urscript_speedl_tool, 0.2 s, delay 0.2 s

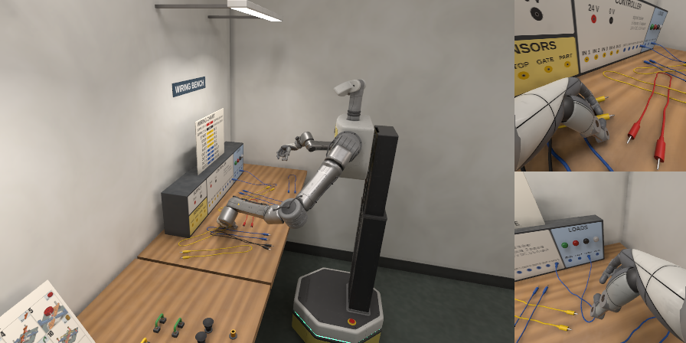R 179 749 2106, -46 80 -39, -65 0 76, 12, tips 16 31 122, 18 71 124, 7 47 80, -11 44 71. L -114 929 1521, 40 80 45, 75 0 -66, 0, tips 18 -38 122, 19 -61 123, 7 -47 74, -11 -44 66. Base. Camera 932, 1 37 93, 100 -2 0

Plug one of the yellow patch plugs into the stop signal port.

speedl(in_tool([0.000, 0.000, 0.000, 0.00, 0.00, 0.00]), a=5) # right
rq_move(224) # right
set_thumb([0.000, 0.000, 0.000]) # right
set_index([0.000, 0.000, 0.000]) # right
set_middle([0.000, 0.000, 0.000]) # right
set_ring([0.000, 0.000, 0.000]) # right
speedl(in_tool([0.050, -0.001, -0.076, 0.13, 0.00, -0.18]), a=5) # left
rq_move(255) # left
set_thumb([0.000, 0.000, 0.000]) # left
set_index([0.000, 0.000, 0.000]) # left
set_middle([0.000, 0.000, -0.012]) # left
set_ring([0.000, -0.004, -0.012]) # left
set_base([0.000, 0.000, 0.00])
